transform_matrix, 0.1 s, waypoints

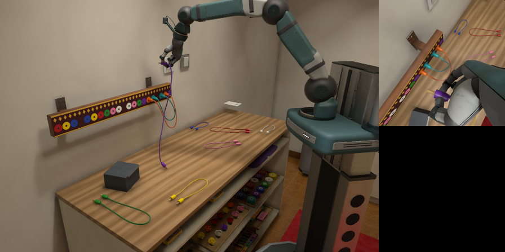R 644 -313 1297, 71 22 -66, -44 -59 -67, 3, tips 18 34 106, 19 58 108, 6 45 63. Base. Camera 710 968 1506, -13 -92 -37, -99 15 0
matrix: 0.543 -0.441 0.714 0.644 -0.774 -0.593 0.223 -0.313 0.325 -0.674 -0.663 1.297; gripper: 0.003; thumb: 0.018 0.034 0.106; index: 0.019 0.058 0.108; middle: 0.006 0.045 0.063
base: 0.000 0.000 0.000

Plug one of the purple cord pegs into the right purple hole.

matrix: 0.478 -0.488 0.730 0.629 -0.816 -0.555 0.163 -0.371 0.325 -0.674 -0.663 1.260; gripper: 0.000; thumb: 0.020 0.050 0.098; index: 0.021 0.043 0.099; middle: 0.006 0.045 0.062
